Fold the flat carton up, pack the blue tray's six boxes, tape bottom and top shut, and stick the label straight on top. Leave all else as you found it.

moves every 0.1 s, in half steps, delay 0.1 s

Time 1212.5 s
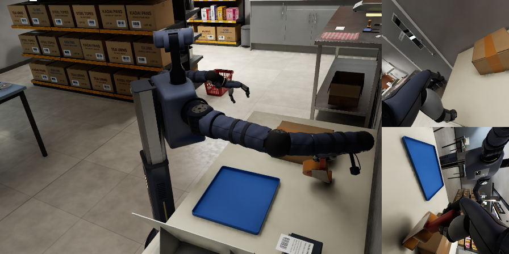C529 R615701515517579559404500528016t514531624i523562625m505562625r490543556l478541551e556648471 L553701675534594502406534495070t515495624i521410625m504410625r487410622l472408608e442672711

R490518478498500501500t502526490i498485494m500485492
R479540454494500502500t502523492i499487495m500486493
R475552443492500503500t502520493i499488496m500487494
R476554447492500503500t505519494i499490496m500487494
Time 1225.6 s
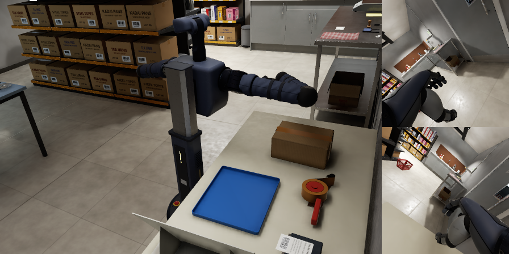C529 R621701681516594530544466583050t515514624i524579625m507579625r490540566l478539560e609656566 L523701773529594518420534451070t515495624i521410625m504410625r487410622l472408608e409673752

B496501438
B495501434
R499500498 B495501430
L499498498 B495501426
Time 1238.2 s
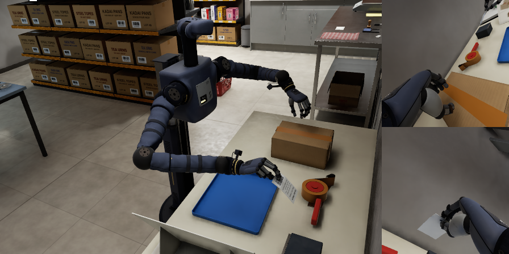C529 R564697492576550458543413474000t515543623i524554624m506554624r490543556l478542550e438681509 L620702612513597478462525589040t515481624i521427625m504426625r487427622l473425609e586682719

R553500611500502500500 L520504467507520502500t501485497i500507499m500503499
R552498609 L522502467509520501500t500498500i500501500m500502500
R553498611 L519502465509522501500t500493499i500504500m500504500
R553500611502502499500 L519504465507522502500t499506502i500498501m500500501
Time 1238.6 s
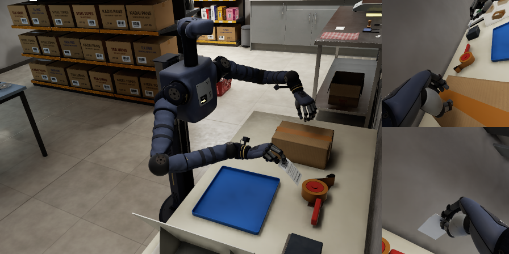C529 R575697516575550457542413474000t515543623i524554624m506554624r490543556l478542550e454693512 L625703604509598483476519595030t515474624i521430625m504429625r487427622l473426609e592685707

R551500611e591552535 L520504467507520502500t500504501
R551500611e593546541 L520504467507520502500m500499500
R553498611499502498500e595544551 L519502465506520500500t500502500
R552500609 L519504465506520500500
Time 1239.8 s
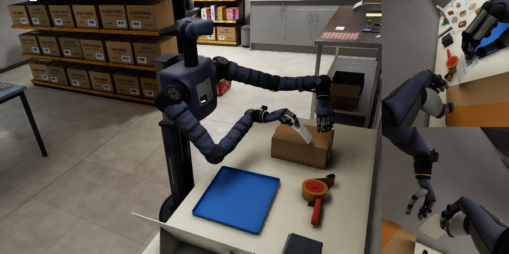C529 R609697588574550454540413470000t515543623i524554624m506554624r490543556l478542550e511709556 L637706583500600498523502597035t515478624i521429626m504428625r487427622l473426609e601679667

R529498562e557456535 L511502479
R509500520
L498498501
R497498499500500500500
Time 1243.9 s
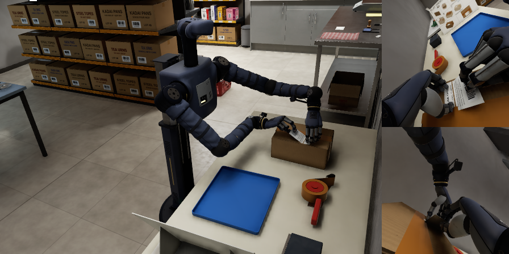C529 R609716598573550454541414471003t515539623i523557625m507557624r490543556l478542550e513710564 L626722588500600500528500596035t515478624i521428625m504428625r487427622l473426609e597689677

Rt500490501i500506501r500496504l501498505
Rt500491501m500504501r500499505l500499504
Rt500493501r500499503l500500504
Rt500496500i500501500r500500502l501499504
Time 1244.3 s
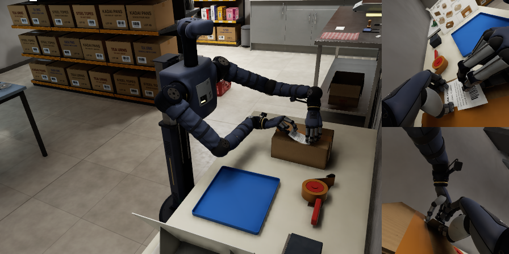C529 R609716598573550454541414471019t515528624i523563626m507563625r490541561l478540555e513710564 L626722588500600500528500596035t515478624i521428625m504428625r487427622l473426609e597689677

Rr500500502
Rr500500502l501499503
Rt500501500r500500502
Rr500500502
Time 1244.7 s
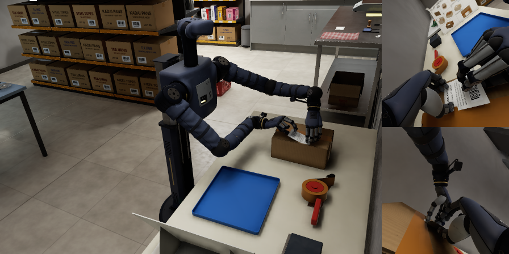C529 R609716598573550454541414471021t515527624i524563625m507563625r490541563l479539559e513710564 L626722588500600500528500596035t515478624i521428625m504428625r487427622l473426609e597689677

Rt500502500r500500502
R496500501t500502500r500500502
R486500507t500503500 Li499500500
R474500516
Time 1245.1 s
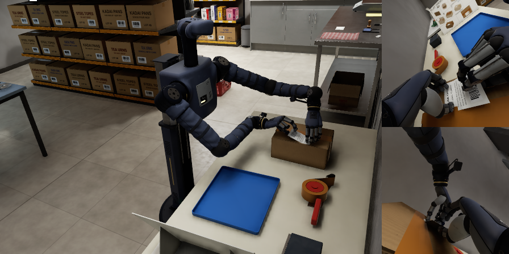C529 R608716598573550453541414471020t515528625i524563625m507563625r490540566l479539559e513710564 L626722588500600500528500596035t516478624i521428625m504428625r487427622l473426609e597689677

R470498522
R464492519t500502500e481518507 L499500503
R456480514e475522501 L501494502
R448468508t499502499 L500486500i501500500
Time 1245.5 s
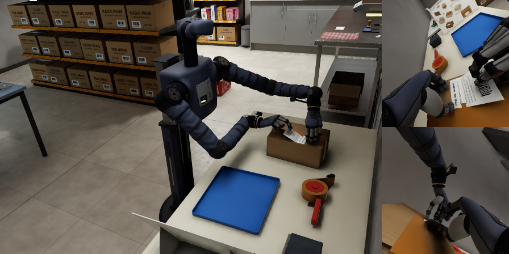C529 R600715602573550454541414471018t516530625i524563625m507563625r490540566l479539559e509714564 L626721588500600500528500596035t515478624i520428625m504428625r487427622l473426609e597689677

R445464507 L499480498
R444464503 L491482503
R444464493e464520490 L476490515t501500500
R444466482e460520485 L460496525
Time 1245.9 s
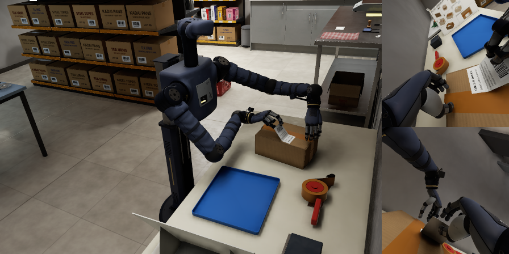C529 R590707602573550454541414471017t515531624i524563625m507563625r490540566l479539559e506716562 L624718589500600500528500596035t514478624i521428625m504428625r487427622l473426609e598688678

R446466479 L455500527
R455470482 L461506523
R477486489t500499500 L481520511
Rt500499501 L495526504
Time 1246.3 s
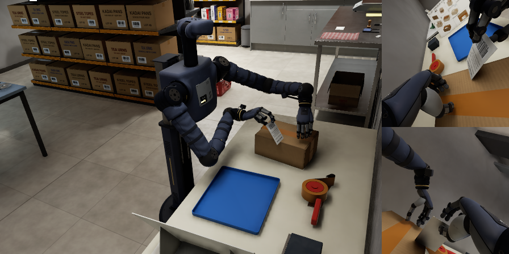C529 R579701599573550454541414471016t515532624i524563625m507563625r490540566l479539559e499719558 L616719594500600500528500596035t515478624i521428625m504428625r487427622l473426609e596690686

L502516499
L502500499
L500482500
R500498500 L492474503
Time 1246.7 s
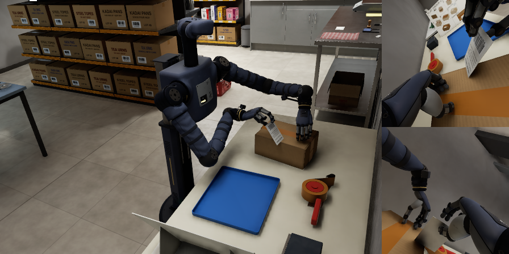C529 R580701598573550454541414471018t515530625i524563625m507563625r490540566l479539559e499719558 L616720594500600500528500596035t516478624i521428625m504428625r487427622l473426609e596690686

L477482513
L465494521
L460500525e494496536
L467506520
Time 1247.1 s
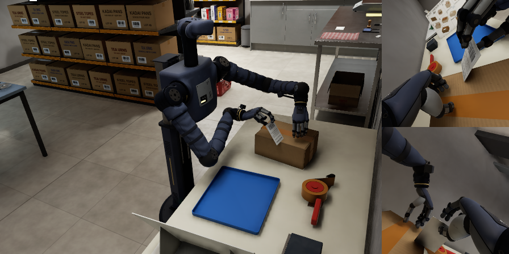C529 R580701598573550454541414471017t515530625i524563625m507563625r490540566l479539559e499719558 L610718598500600500528500596035t516478624i521428625m504428625r487427622l473426609e595690692

Rt501499499 L483520511
L495526504
L500516500
L500498500
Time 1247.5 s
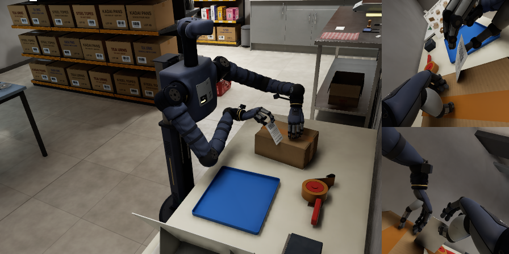C529 R580701598573550454541414471018t515530624i524563625m507563625r490540566l479539559e499719558 L607722599500600500528500596035t516478624i521428625m504428625r487427622l473426609e593691695

L500474500t499500500
L503450497
Rt500501501 L512426491
L519412489
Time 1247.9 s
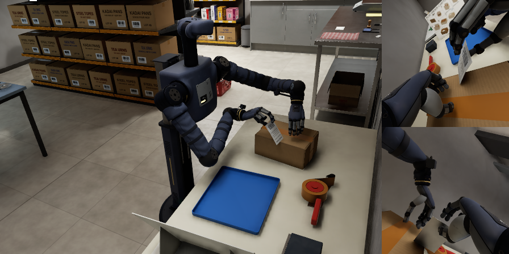C529 R580701598573550454541414471018t515530624i524563625m507563625r490540566l479539559e499719558 L609712598500600500528500596035t515478624i521428625m504428625r487427622l473426609e596687692

L521408488
Rt499501500 L517422488
L508458493
Rt499500500 L502488499
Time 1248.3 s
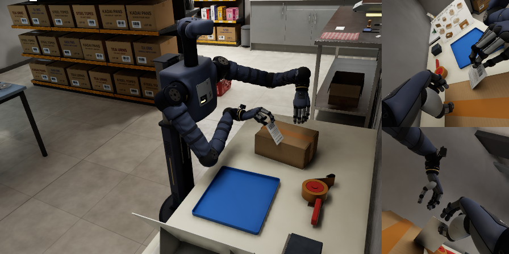C529 R580701598573550454541414471017t515531625i524563625m507563625r490540566l479539559e499719558 L612697596500600500528500596035t515478624i521428625m504428625r487427622l473426609e600681687

hold
L500500500
Rt500501500i500495500m500495500
hold
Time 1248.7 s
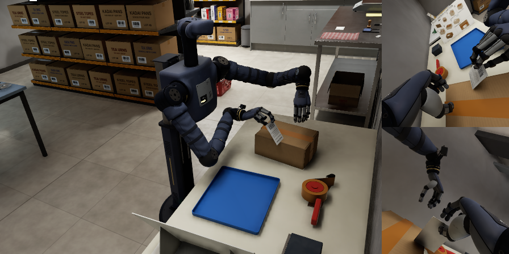C529 R580701598573550454541414471016t515531625i524562625m507562625r490540566l479539559e499719558 L612696596500600500528500596035t515478624i521428625m504428625r487427622l473426609e600681687

Ri500495500m500495500
Ri500495500m500495500
Ri500495500m500495500
Ri500494500m500495500
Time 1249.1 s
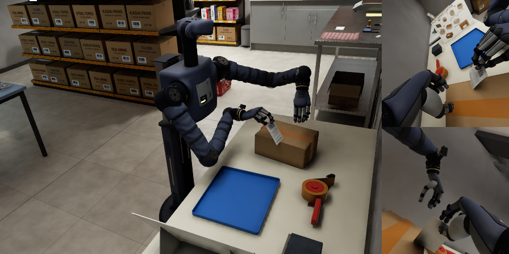C529 R580701598573550454541414471008t515531625i524555626m507555625r490540566l479539559e499719558 L612697596500600500528500596035t515478624i521428625m504428625r487427622l473426609e600681687

Rt501504499i500499499m500499499
Rt501508498i499498499m500499499r500500499l500500499
Rt501512497i499497498m499497498r500500497l500500497
Rt501512496i499496498m499495497l501500497
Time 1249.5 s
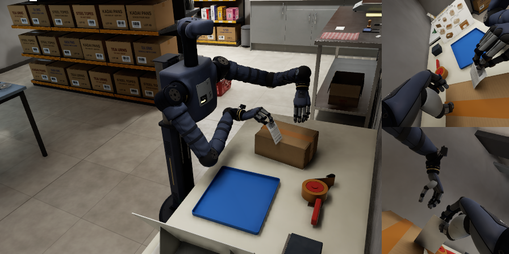C529 R580701598573550454541414471000t515538623i523552625m506552624r490540565l479539558e499719558 L612697596500600500528500596035t515478624i521428625m504428625r487427622l473426609e600681687

Ri499496498r500500497
Rt501510497i499495498m500495498r500500497l501501498
Rt501509497l500500498
R503494501r500500497l500500498 L501502496
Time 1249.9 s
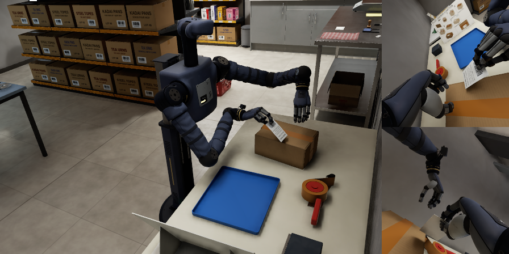C529 R580701598573550454541414471000t515540623i523552624m506551624r490540561l479540555e499719558 L612697596500600500528500596035t515478624i521428625m504428625r487427622l473426609e600681687

R512478504500504500500i499494498l500500498 L503510486500504500500
R531472510500510500500r500501497l500501498 L509526467500510500500
R561488521500516500500t501509497l500501498 L520548437500516500500
R568506522500518500500 L521556429500518500500
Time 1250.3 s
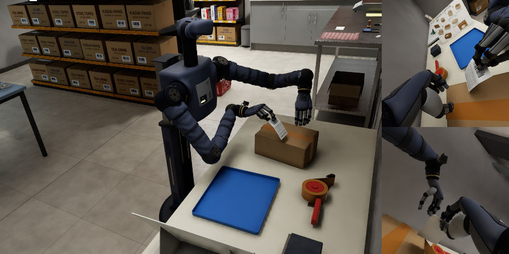C529 R587697601570550449539414468000t516540623i523551624m506551624r490541558l479540552e505717565 L614702589500600500535501594035t515478624i521428625m504428625r487427622l473426609e600683679

R541506513500512500500t501510497m499495498r499501498l500501499 L511534455
hold
L496496501499500498500
hold
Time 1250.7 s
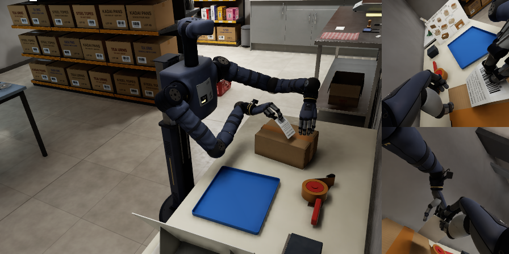C529 R592698602567550445537413466000t515540623i523551624m506551624r490542556l478541551e508716571 L616706583500600500539500592035t515478624i521428625m504428625r487427622l473426609e600684673

R500502500
hold
R502504499 L502500499
L502500499
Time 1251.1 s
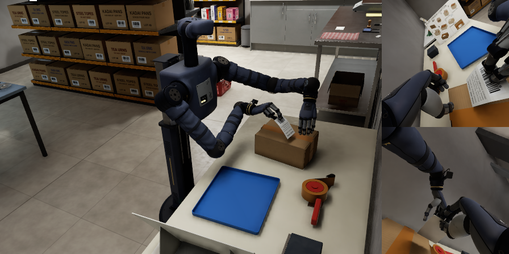C529 R592698602567550445537414466000t515540623i523551624m505551625r490542556l478541551e508716571 L616707583500600500539500592035t515478624i521428625m504428625r487427622l473426609e600684673

hold
hold
R508510493500496500500 L503502497
R516520486501492497500e496498476 L506504494500502500500
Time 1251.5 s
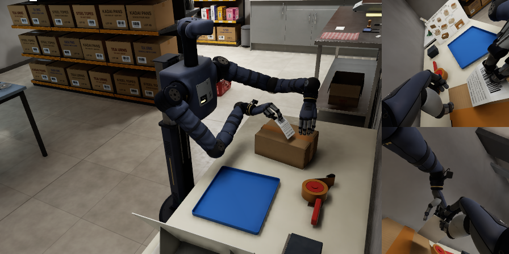C529 R592699602567550446537414467000t515540623i523551624m505551625r490542556l478541551e508716570 L616707583500600500539500592035t515478624i521428625m504428625r487427622l473426609e600684672

R517524483501492497500e497498474 L508506493
R516522486502492499500 L508506493500502500500
R510520492
R502518499 L498500501
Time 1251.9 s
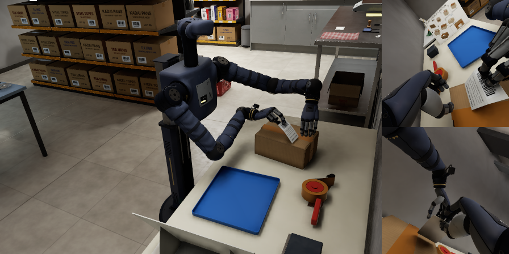C529 R596704599570550450538414468000t515540623i523551624m505551625r490542556l478541551e507716565 L618708582500600500541500591035t515478624i521428625m504428625r487427622l473426609e600684670

R490524508 L485508512
R480532516 L473516520
R477538519 L469524526
R480536516 L469526526
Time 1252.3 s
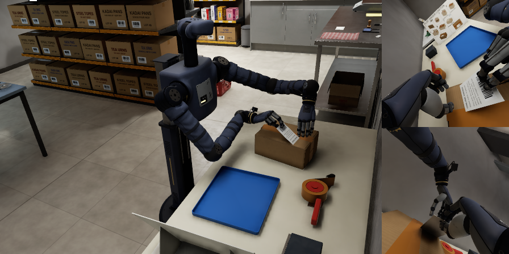C529 R593711602571550450538413468000t515540623i523551624m505551625r490542556l478541551e504719567 L613711585500600500540500591035t515478624i521428625m504428625r487427622l473426609e599687676

R487530511 L470532524
R490522508 L473534520
R493516505 L482532515
R496510501 L489530510
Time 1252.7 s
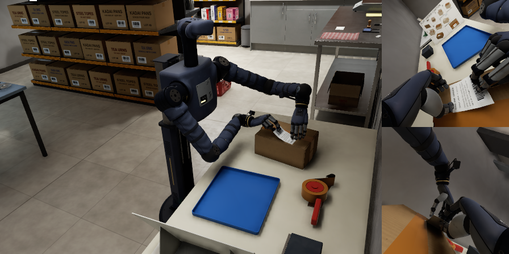C529 R590716604571550450538413468000t515540623i523551624m505551625r490542556l478541551e501720569 L608718590500600500540500591035t515478624i521428625m504428625r487427622l473426609e596691682

Re505496496 L494528506
L497524503
L498514501
Rt500511496i498494498m500494497r500501499 L498510501
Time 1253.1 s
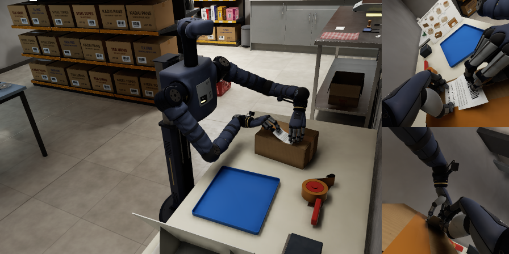C529 R590716604571550450538413468000t516540623i523551624m505551625r490542556l478541551e502720568 L607722590500600499540500591035t515478624i521428625m504428625r487427622l473426609e595692684

hold
hold
hold
hold
